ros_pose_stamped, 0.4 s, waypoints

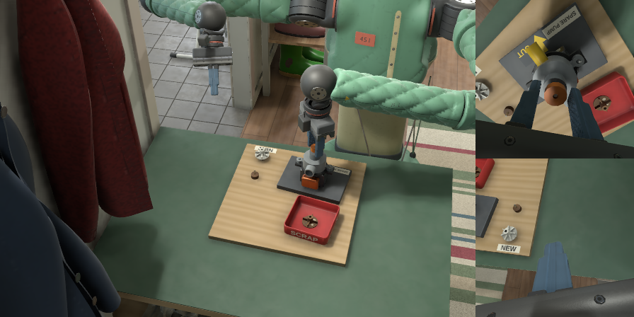R 573 -437 1002, 64 18 -74, 28 -96 0, 0. L 710 -124 968, 0 0 -100, 83 56 0, 35. Base. Camera 1878 29 2052, -69 -22 -69, -26 97 -5
right_pose: {position: {x: 0.5735, y: -0.4373, z: 1.0017}, orientation: {x: -0.925, y: -0.130, z: -0.354, w: 0.050}}
right_gripper: {position: 0.0000}
left_pose: {position: {x: 0.7102, y: -0.1241, z: 0.9679}, orientation: {x: -0.467, y: -0.884, z: 0.000, w: 0.002}}
left_gripper: {position: 0.0346}
base: {forward: 0.0000, left: 0.0000, turn_left: 0.000}

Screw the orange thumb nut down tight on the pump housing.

right_pose: {position: {x: 0.5735, y: -0.4372, z: 1.0017}, orientation: {x: -0.925, y: -0.131, z: -0.354, w: 0.050}}
left_pose: {position: {x: 0.7106, y: -0.1235, z: 0.9679}, orientation: {x: -0.144, y: -0.990, z: -0.001, w: -0.001}}
base: {forward: -0.0001, left: 0.0001, turn_left: 0.000}
